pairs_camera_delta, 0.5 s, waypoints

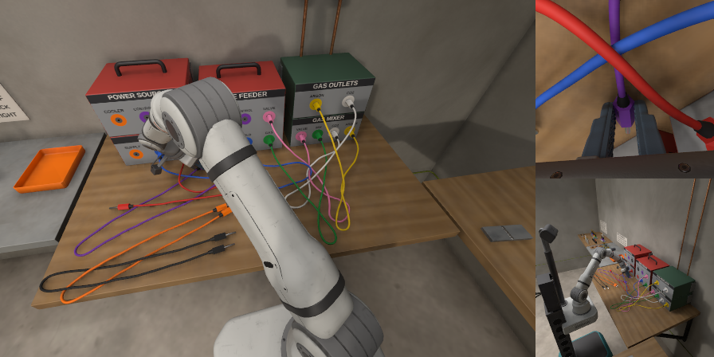R -238 -49 871, 32 31 89, -77 -47 44, 18. Base. Head -15 47. Camera 624, 0 -69 -73

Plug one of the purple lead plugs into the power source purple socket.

position x=-44 y=-53 z=-86 rotation rx=+0.1 ry=-14.9 rz=-15.9 grip=-18 | base forward=+0 left=+0 turn_left=+0.0 | head pan=+0.3 tilt=-0.1
